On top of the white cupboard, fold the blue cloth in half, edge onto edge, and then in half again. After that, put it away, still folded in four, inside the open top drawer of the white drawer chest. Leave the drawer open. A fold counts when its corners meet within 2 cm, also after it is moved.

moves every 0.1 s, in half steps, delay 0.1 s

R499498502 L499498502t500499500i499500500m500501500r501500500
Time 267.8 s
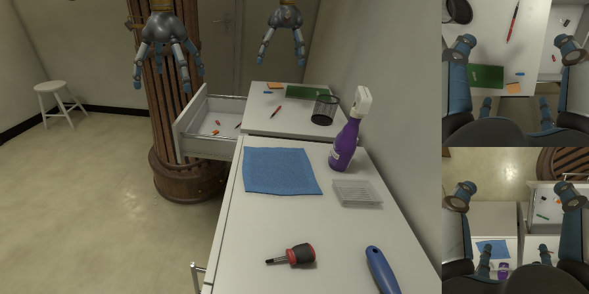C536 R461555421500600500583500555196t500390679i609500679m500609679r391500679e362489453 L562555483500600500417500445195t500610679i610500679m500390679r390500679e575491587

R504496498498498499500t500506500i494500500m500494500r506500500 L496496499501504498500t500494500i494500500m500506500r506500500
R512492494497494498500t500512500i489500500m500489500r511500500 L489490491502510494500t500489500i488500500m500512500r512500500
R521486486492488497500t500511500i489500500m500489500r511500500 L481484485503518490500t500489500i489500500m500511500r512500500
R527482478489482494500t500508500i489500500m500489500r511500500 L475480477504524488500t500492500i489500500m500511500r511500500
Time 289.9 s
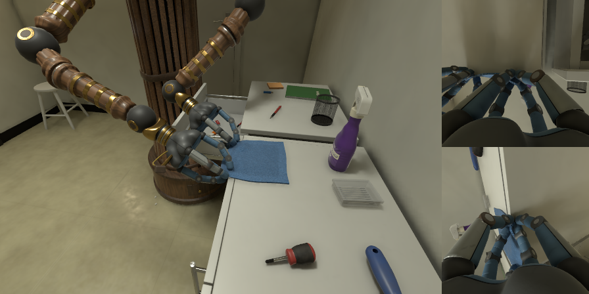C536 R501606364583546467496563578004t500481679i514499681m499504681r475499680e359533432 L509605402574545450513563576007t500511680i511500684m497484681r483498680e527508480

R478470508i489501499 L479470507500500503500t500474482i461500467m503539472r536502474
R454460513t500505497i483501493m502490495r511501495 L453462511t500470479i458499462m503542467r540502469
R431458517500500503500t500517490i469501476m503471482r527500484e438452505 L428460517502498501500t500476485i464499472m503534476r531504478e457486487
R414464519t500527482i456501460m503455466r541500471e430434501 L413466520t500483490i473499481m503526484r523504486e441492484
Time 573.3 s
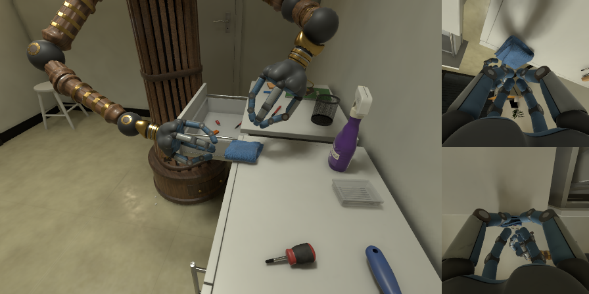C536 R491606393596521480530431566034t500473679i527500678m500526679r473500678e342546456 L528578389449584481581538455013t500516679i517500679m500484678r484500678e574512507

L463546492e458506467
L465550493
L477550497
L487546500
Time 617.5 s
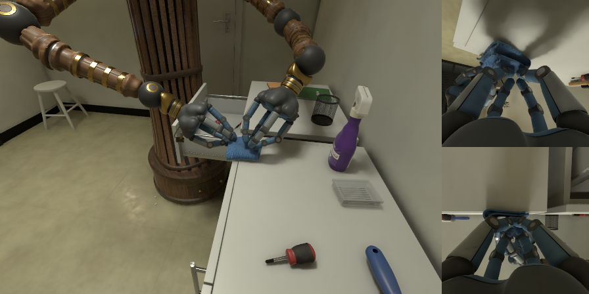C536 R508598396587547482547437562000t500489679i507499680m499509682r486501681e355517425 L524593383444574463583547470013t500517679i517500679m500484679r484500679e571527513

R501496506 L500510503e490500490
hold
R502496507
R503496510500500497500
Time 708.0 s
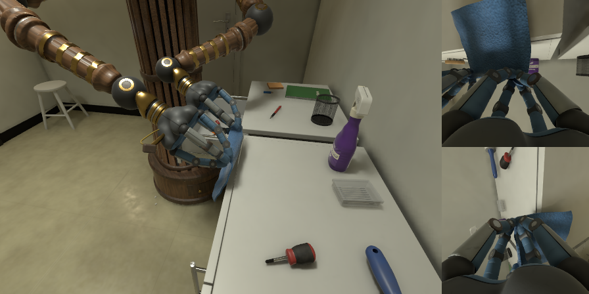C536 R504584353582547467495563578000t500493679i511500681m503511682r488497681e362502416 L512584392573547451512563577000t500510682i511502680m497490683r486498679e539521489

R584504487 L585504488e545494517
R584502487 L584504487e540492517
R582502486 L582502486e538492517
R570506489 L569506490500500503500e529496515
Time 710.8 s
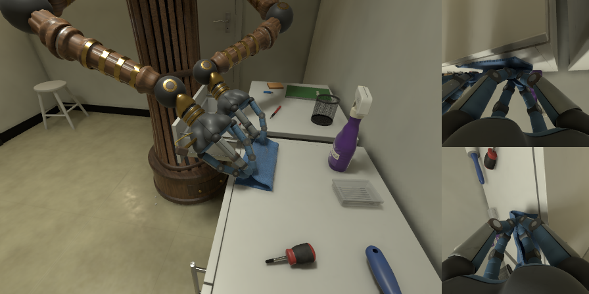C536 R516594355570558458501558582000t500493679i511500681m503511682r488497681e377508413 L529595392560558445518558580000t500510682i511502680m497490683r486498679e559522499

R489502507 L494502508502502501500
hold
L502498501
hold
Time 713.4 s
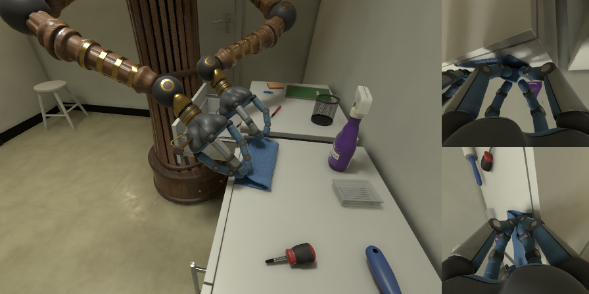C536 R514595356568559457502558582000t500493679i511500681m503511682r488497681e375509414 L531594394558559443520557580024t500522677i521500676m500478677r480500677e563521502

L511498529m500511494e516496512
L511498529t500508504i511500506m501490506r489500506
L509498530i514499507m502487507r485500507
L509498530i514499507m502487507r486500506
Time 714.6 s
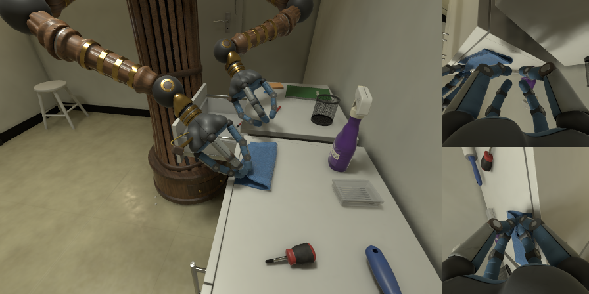C536 R514595356568559457502558582000t500493679i511500681m503511682r488497681e375509414 L537585409544562435534555576028t500524679i524500679m500476679r476500679e583514516

L503468480508536503500e536440518
L498482468506536502500e524448509
L495492461506536502500
L498494458507536501500
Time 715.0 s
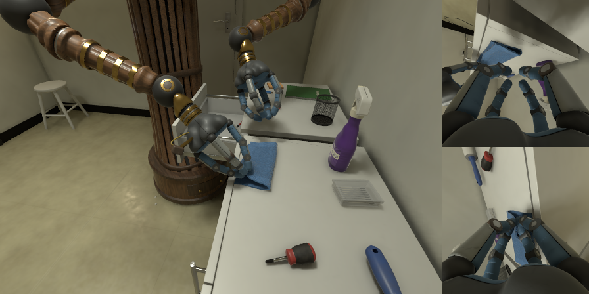C536 R514595356568559457502558582000t500493679i511500681m503511682r488497681e375509414 L536580404524566429553552567028t500524679i524500679m500476679r476500679e591501521

L496494456509538502500
L495494455508538503500e499444482
L496494456506536502500e493438474
L495494458506536502500e484432465
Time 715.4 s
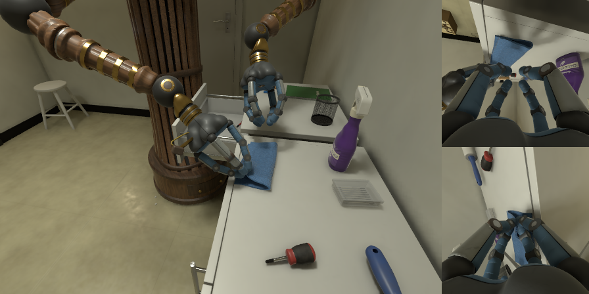C536 R514595356568559457502558582000t500493679i511500681m503511682r488497681e375509414 L534579393504571429569549553028t500524679i524500679m500476679r476500679e592490519

L495494461506534502500e478436463
L497492465506528502500
L497494475504520501500
L498494483502516501500
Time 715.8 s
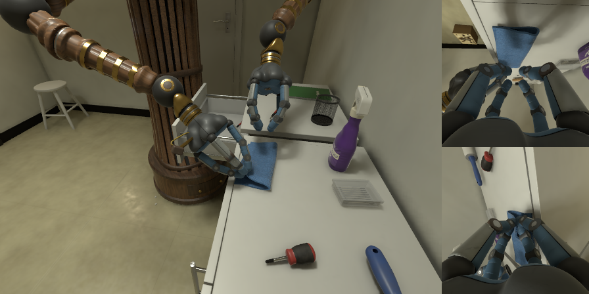C536 R514595356568559457502558582000t500493679i511500681m503511682r488497681e375508414 L533579385488574433579548538028t500524679i524500679m500476679r476500679e588476511

L499494492502508501500
hold
hold
hold
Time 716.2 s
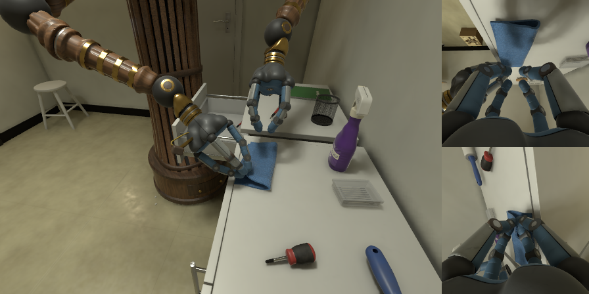C536 R514595356568559457502558582000t500493679i511500681m503511682r488497681e375509414 L532578383484574435581547534028t500524679i524500679m500476679r476500679e585471508

R508498503502500501500 L494514511507504498500
R512498504502500504500 L486530517512506497500e469482468
R513498506503500505500 L484534518515506497500e471498469
R513500506503500505500 L484538520517508495500e477512477
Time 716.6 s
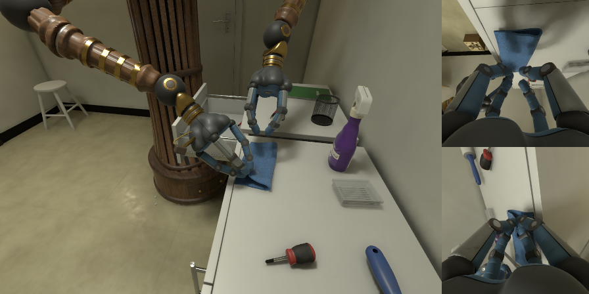C536 R515595356567561458501556583000t500493679i511500681m503511682r488497681e377507413 L531583385484578440583544535028t500524679i524500679m500476679r476500679e582468505

R510502503502500507500 L489540517514506496500e484532482
R506508505 L490542513510504497500
R503508502500500503500 L492534507
R502508504502500501500 L495524503
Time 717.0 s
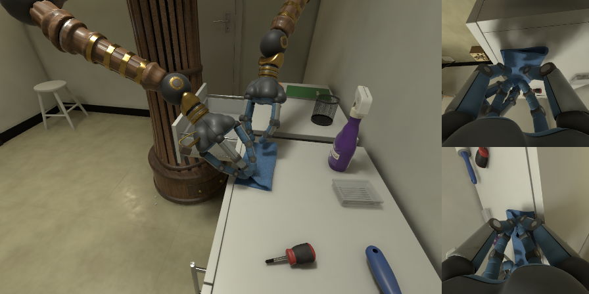C536 R517597356565564459499555584000t500493679i511500681m503511682r488497681e382503410 L528592388483584448585539535028t500524679i524500679m500476679r476500679e579473502

R500502503 L498512503
hold
hold
hold
hold
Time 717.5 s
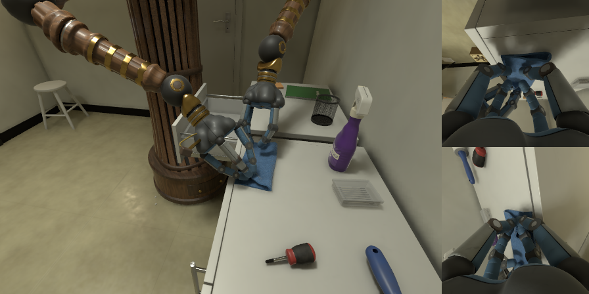C536 R517598356565564460498554584000t500493679i511500681m503511682r488497681e383503410 L528595387483584448585539535028t500524679i524500679m500476679r476500679e578476501

hold
R502498504
hold
R502498504
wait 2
R500500503 L502504501
L503510500
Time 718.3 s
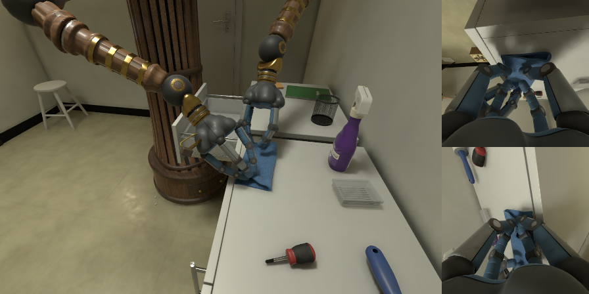C536 R518598356565564460498554584000t500493679i511500681m503511682r488497681e383503410 L528595387483584448585539535028t500524679i524500679m500476679r476500679e578476501

R500502503 L502512501
L500510503e500524503
R500500503 Le502522504
Rm497449457
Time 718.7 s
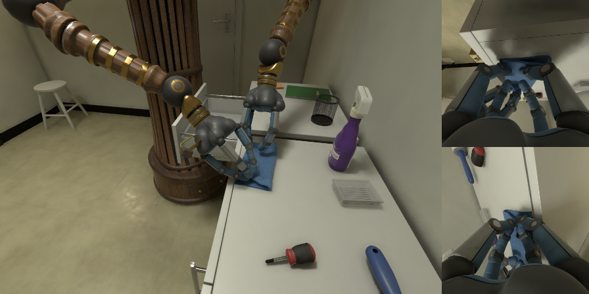C536 R518599357565564460498554584000t500493679i511500681m503511682r488497681e383504410 L528598387483584448585539535028t500524678i523500679m500476679r476500679e578479501

Lt500500501
hold
Li501501500
R500500503
R500502503 Lt500501500
R500502503
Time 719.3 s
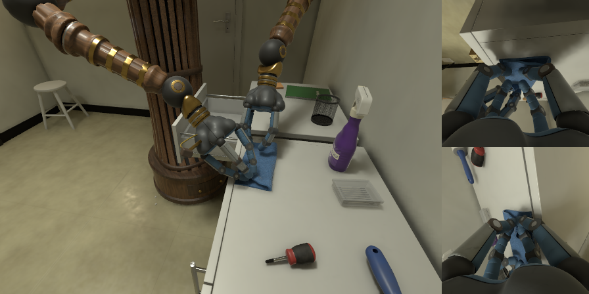C536 R518599357565564460498554584000t500493679i511500681m503511682r488497681e383504410 L528598387483584448585539535027t500523679i523500678m500476679r476500679e579480501

R500504503 Li501501501
L499500504
Lt500501501
L501500506t500502501
L501500508i502501501
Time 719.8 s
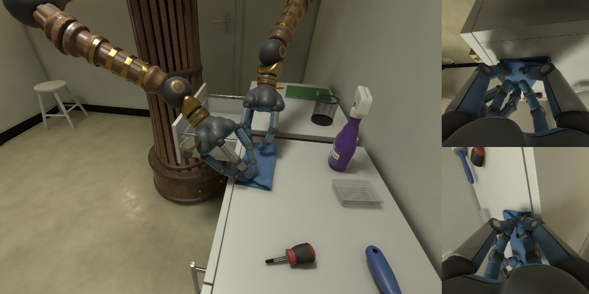C536 R518599357565564460498554584000t500493679i511500681m503511682r488497681e383504411 L528598387483584448585539535028t500523679i523500679m500476679r476500679e579480501

L501500508
L501500508
L500500510
hold
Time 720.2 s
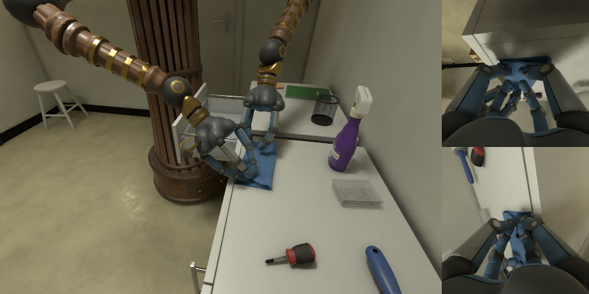C536 R518599357565564460498554584000t500493679i511500681m503511682r488497681e383504411 L528598388483584448585539535028t500524679i523500679m500476679r476500679e579480502

L499500507
hold
Li503501501
hold
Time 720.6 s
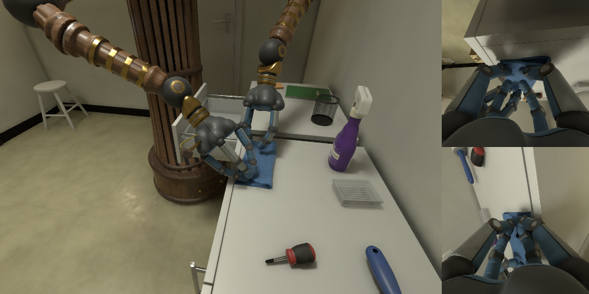C536 R518599357565564460498554584000t500493679i511500681m503511682r488497681e383504411 L528598389483584448585539535028t500524679i523500679m500476679r476500679e580480502

hold
R500498503 L499500504501502496500i503502501
R500494503 L498500503503504492500
R500492503 L496498502505504491500
R502490504 L499498502503504490500
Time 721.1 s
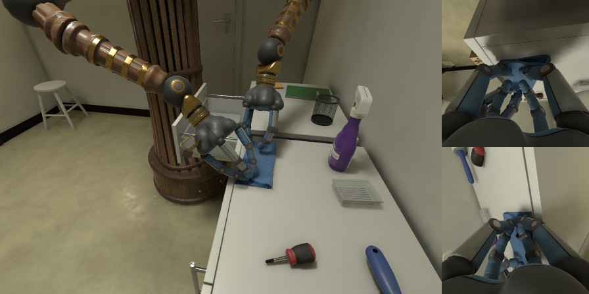C536 R518599357565564460498554584000t500493679i511500681m503511682r488497681e383504410 L528598389485585450587535534028t500524679i524500679m500476679r476500679e579479501

R504490508 L499498502503504490500
R506494512 L497498500503504490500e484508485
R506498512 L497500500504504488500e487516490
R506504512 L498500503505504491500t500501500i502501501
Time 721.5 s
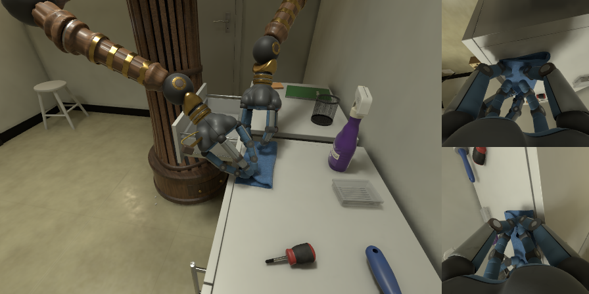C536 R518598358565564460498554584000t500493679i511500681m503511682r488497681e383503410 L528598388491587452591527532029t500525679i524500679m500476679r476500679e576477499

R504506508 Li502501501
R501506506
R500504503 Lt500499500
R500504503
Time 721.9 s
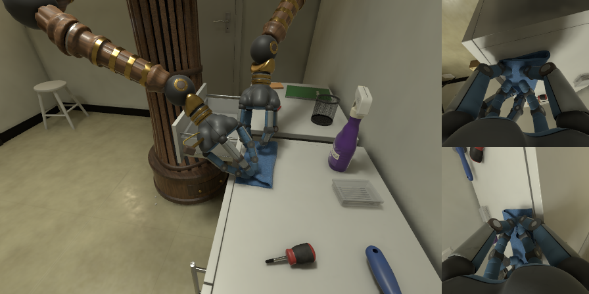C536 R519599359565564460498554584000t500493679i511500681m503511682r488497681e383505411 L528598388493588454592524531029t500525679i524500679m500476679r476500679e575478498

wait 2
Li502500501
hold
L501500506
hold
L502500507
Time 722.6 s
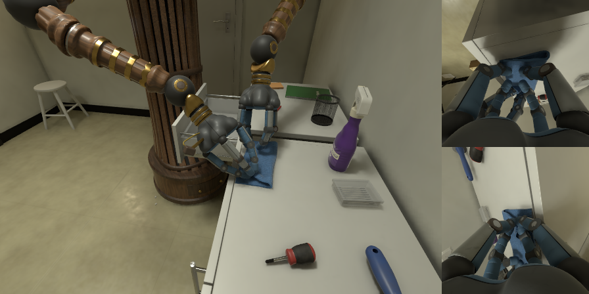C536 R519599359565564460498554584000t500493679i511500681m503511682r488497681e383505411 L528598389493588454592524531028t500524679i523500679m500476679r476500679e575478498

L501500508
L501498508
L501498508i504501502
L502500507
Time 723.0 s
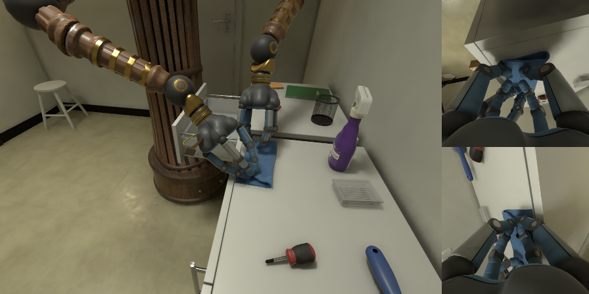C536 R519599359565564460498554584000t500493679i511500681m503511682r488497681e383505411 L528598390493588454592524531028t500524679i523499678m500476679r476500679e576478499

hold
hold
L502498504i504502502
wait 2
L500500503
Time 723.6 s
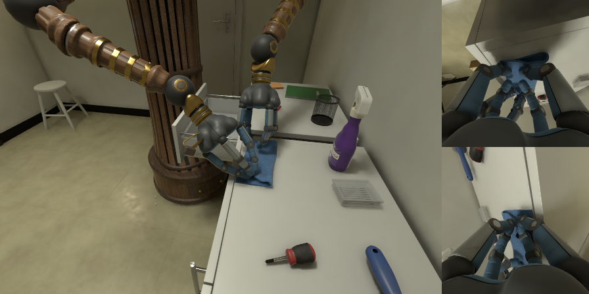C536 R519599359565564460498554584000t500493679i511500681m503511682r488497681e383505411 L528598390493588454592524531028t500524679i524499679m500476679r476500679e576477499

hold
R500504503 Li504503501
R500506503
hold
L502500504
L501500506
L502500507
L502500507
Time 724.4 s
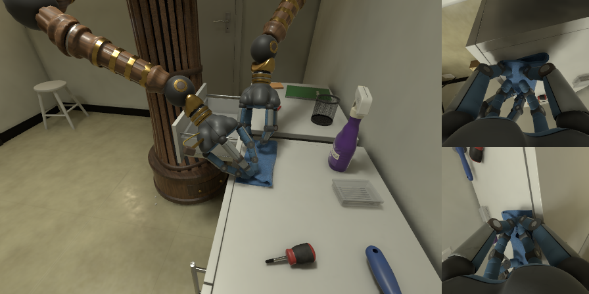C536 R519599359565564460499554584000t500493679i511500681m503511682r488497681e383506411 L528598391493588454592524531028t500524679i524500679m500476679r476500679e576478499

L502500507
L502500507
hold
L501500506
